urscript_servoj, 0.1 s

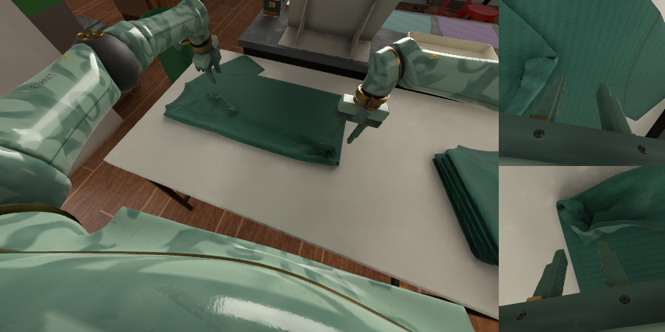R joints 102 31 -106 82 -109 95 -153, 540 -179 76, -12 0 -99, 11 99 -1, 39. L joints 92 23 -88 33 109 -78 -64, 726 307 76, 28 -4 -96, 95 -9 29, 40. Torso joints 274. Base. Head 15 62. Camera 155 17 489, 45 12 -88, 26 -97 0
servoj([1.7867, 0.5363, -1.8581, 1.4360, -1.8999, 1.6599, -2.6729]) # right
rq_move(164) # right
servoj([1.6093, 0.3998, -1.5394, 0.5704, 1.9008, -1.3690, -1.1084]) # left
rq_move(162) # left
set_torso([0.274])
set_base([0.000, 0.000, 0.0000])
set_head([0.2608, 1.0836])

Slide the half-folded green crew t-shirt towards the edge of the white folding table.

servoj([1.7935, 0.5385, -1.8572, 1.4420, -1.9004, 1.6634, -2.6694]) # right
servoj([1.6141, 0.4021, -1.5353, 0.5680, 1.9038, -1.3800, -1.1094]) # left
set_head([0.2589, 1.0829])
